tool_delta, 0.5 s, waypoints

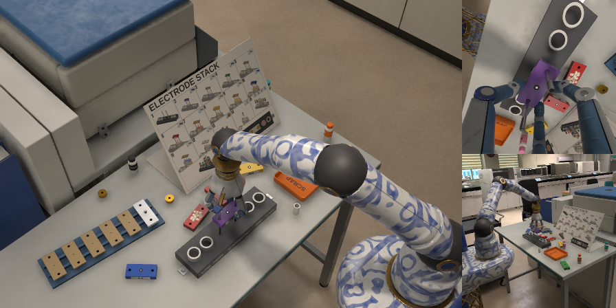R -7 1156 783, 0 100 -2, -71 1 71, 42, tips 0 -34 147, 23 14 146, -23 14 146. Base. Camera 2111, 0 77 64, 100 0 0

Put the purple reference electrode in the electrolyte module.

R499501540499500500501t500499500i500501500m499500500
